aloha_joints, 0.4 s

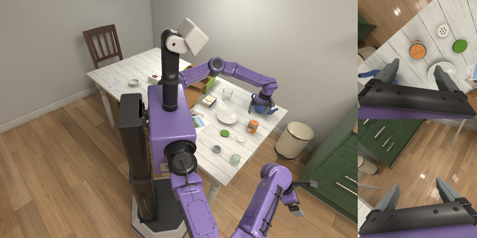R joints 99 88 85 132 32 86 39, 500 -354 248, 63 -16 -76, -24 -97 0, 94. L joints 107 22 49 53 98 88 -104, 654 238 165, 0 0 -100, -99 16 0, 91. Torso joints 734. Base. Camera -16 -579 966, 13 70 -70, 99 -14 4
[1.863, 0.378, 0.860, 0.933, 1.717, 1.537, -1.812, 0.97, 1.721, 1.534, 1.478, 2.311, 0.557, 1.496, 0.676, 1.00, 0.734, 0.000, 0.000, 0.000]

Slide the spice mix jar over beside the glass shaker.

[1.799, 0.354, 0.871, 0.919, 1.716, 1.479, -1.769, 0.97, 1.721, 1.533, 1.478, 2.310, 0.557, 1.496, 0.676, 1.00, 0.734, 0.000, 0.000, -0.001]
